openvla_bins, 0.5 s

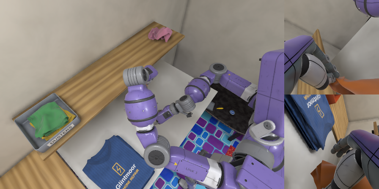R 74 134 897, -47 7 88, -68 61 -41, 88, tips 15 -5 124, 21 98 126, 4 98 125, -13 99 122. L 24 -63 744, -17 30 94, -67 66 -33, 0, tips 11 -43 122, 21 -46 124, 3 -52 128, -12 -47 122. Base. Camera 1826, 0 -56 -83

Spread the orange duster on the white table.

113 119 137 128 128 128 233 128 128 128 128 128 128 128 128 128 128 128 128 128 128 128 128 128 128 1 128 128 128 128 128 128 128 128 128 128 128 128 128 128 128
